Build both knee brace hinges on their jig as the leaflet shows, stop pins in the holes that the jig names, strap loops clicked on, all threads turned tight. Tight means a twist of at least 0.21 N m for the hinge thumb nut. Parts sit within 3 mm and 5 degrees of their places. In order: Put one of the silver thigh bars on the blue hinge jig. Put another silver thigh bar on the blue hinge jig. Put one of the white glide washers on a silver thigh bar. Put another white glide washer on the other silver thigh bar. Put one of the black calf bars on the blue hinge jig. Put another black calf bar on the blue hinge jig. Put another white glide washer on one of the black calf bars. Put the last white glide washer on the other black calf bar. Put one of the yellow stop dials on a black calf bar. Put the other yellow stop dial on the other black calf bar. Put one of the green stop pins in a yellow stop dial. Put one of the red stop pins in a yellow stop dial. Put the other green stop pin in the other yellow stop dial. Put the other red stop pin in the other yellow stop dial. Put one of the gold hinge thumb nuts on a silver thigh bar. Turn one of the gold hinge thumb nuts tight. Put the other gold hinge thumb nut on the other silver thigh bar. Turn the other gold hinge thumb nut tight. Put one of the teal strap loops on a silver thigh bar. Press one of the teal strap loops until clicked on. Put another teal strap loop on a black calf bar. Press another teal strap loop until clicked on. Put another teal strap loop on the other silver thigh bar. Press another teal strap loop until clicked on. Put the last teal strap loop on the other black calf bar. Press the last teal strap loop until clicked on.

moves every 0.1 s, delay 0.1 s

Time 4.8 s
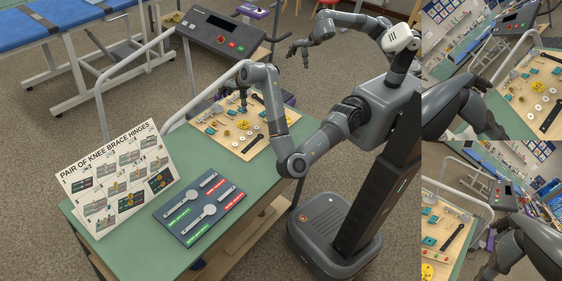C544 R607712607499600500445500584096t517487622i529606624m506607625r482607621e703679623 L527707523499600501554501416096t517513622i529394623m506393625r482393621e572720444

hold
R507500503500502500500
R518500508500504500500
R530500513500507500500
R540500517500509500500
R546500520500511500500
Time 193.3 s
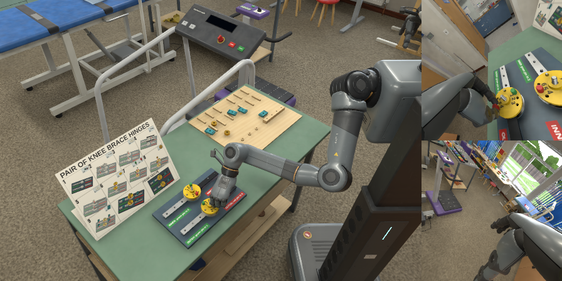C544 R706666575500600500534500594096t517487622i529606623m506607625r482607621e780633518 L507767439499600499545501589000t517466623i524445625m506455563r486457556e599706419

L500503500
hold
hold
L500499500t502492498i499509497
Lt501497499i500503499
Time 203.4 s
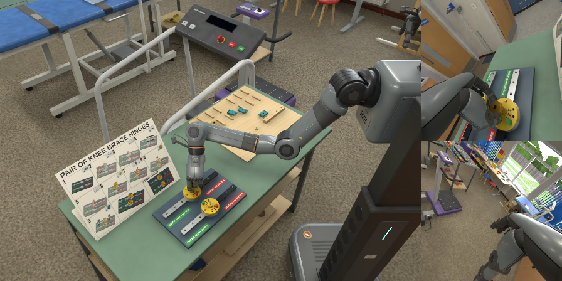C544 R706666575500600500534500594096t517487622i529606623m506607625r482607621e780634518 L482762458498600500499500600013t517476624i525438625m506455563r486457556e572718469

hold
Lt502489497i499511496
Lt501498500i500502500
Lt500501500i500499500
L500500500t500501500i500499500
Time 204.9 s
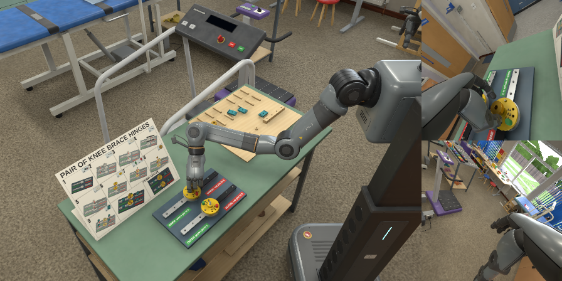C544 R706666575500600500534500594096t517487622i529606623m506607625r482607621e780634518 L482762458498600501499499600020t517479624i526429625m506456574r487459566e572718469

L500501500
L500502500
L500502501500500499500
hold
hold
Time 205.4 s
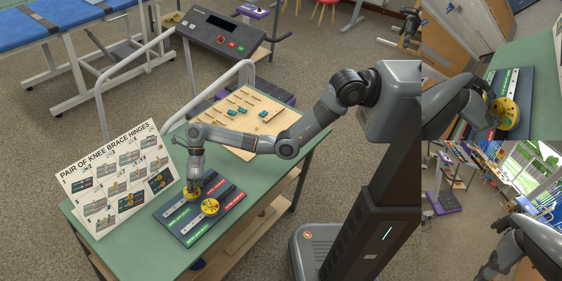C544 R706666575500600500534500594096t517487622i529606623m506607625r482607621e780634518 L482763458499600500499500600020t517479624i526428625m506456575r487460567e572718469

hold
L499500500500502500500t500495500i500503500
L499500500499504500500i500504500
L500500500499505500500t500495500
L500500499500505500500t500501500i500504500
L500501499500507500500t500501500i500504500
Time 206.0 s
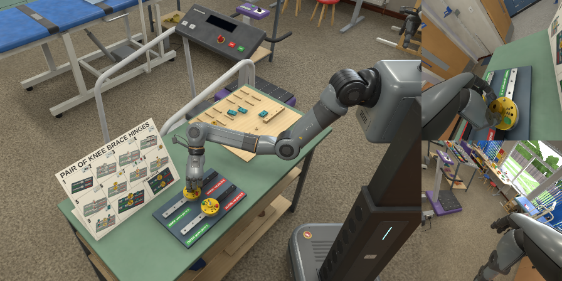C544 R706667575500600500534500594096t517487622i529606623m506607625r482607621e780634518 L482763458499600500504500600015t517475624i525432625m506456575r487460567e573719468

L500501499500513500500i500504500
L499501499500531499500t500494499i500502499
L499502499500549499500t501488497i500508497m500500497r500500498e533508457
L499501498501556500500t501484496i499511496r500500497
L499501497501557500500t501484496i499512497m500500497
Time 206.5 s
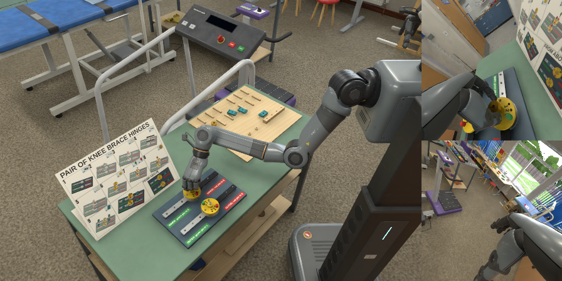C544 R706667575500600500534500594096t517487622i529606623m506607625r482607621e780634518 L481763458500600499549501587013t517475623i525435624m506456574r487460566e582722457

L499501497500558500500t501483496i499513496m500500497r500500497e523486448
L498501498500558499500t501482495i499514495m500500497r500500497
L498502498500556499500m500500497r500500497
L498501498501553500500i499513496m500500497r500500497
L498501498501550500500m500500497
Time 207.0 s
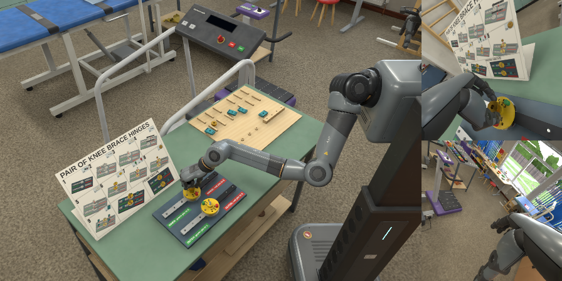C544 R706667575500600500534500594096t517487622i529606623m506607625r482607621e780634518 L481763459500600499600500496011t516474623i525437624m506456569r487459561e591713430

L497502498501548500500t503482495m500500497r500499497
L497502498500547499500e468466489
L496502498500546499500m500499498
L496502499501546499500m500499498r500499499
L496502501501549499500
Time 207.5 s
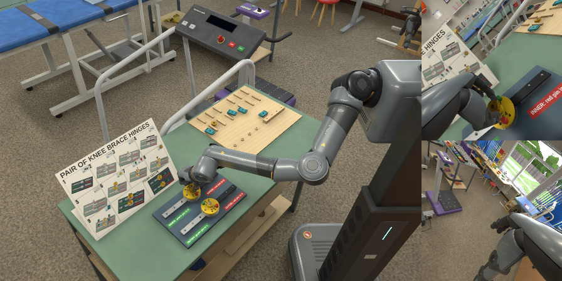C544 R707667575500600500534500594096t517487622i529606623m506607625r482607621e780634518 L481764459500600499558499419011t517473623i525436624m506456565r487458557e577694420

L497502501500553499500
L497501501500539499500
L497501501500516499500
hold
L499502500500500500500
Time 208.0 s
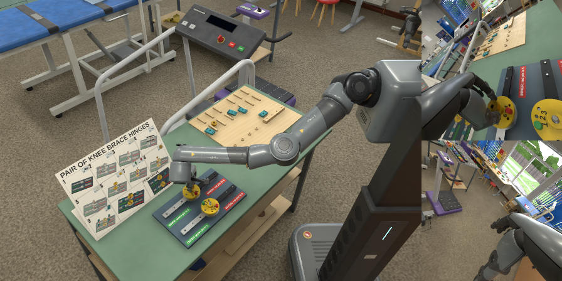C544 R706667575500600500534500594096t517487622i529606623m506607625r482607621e780634518 L480763459500600500491500400011t517473623i525436624m506455563r486458557e559689435

hold
hold
hold
hold
hold
